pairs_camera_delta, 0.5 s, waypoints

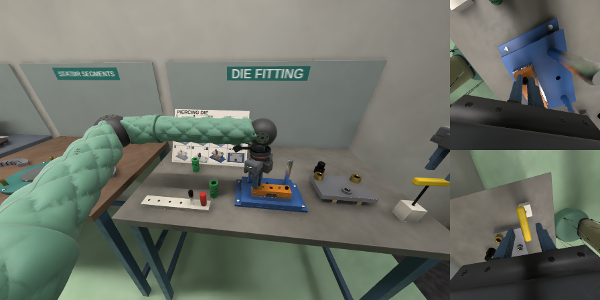R 638 63 442, 0 87 49, -11 48 -87, 44. L 119 127 566, 2 87 49, 68 -37 63, 12. Base. Camera 475, -1 -87 -49

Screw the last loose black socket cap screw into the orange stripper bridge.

R: position x=+0 y=+0 z=+0 rotation rx=+0.0 ry=+0.2 rz=-0.5 | L: position x=-1 y=+0 z=+1 rotation rx=+1.4 ry=+52.5 rz=+29.5 grip=-12 | base forward=+0 left=+0 turn_left=+0.0
